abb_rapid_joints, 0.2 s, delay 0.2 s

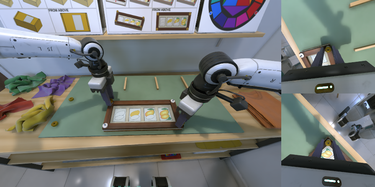R joints 96 50 -91 127 -84 91 -142, 348 -179 67, 0 0 -100, -63 78 0, 36. L joints 114 33 -117 99 -72 74 142, 470 161 66, 0 0 -100, 100 -10 0, 36. Torso joints 273. Base. Head 0 46. Camera 151 0 444, 70 0 -72, 0 -100 0
T_ROB_R: MoveAbsJ [96.4,50.1,-91.1,127.3,-84.2,90.7,-141.9], vmax, fine, tool0;
T_ROB_R: g_MoveTo 36.1;
T_ROB_L: MoveAbsJ [114.2,33.3,-117.5,98.7,-71.7,74.4,142.3], vmax, fine, tool0;
T_ROB_L: g_MoveTo 35.8;
Set_torso [273.1];
Set_base [0.0,0.0,0.0];
Set_head [0.1,45.7];

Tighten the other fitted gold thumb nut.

T_ROB_R: MoveAbsJ [96.3,50.2,-91.0,127.4,-84.3,90.7,-143.1], vmax, fine, tool0;
T_ROB_R: g_MoveTo 0.1;
T_ROB_L: MoveAbsJ [114.3,33.3,-117.5,98.7,-71.6,74.3,143.5], vmax, fine, tool0;
T_ROB_L: g_MoveTo 0.0;
Set_base [-0.2,0.0,0.0];
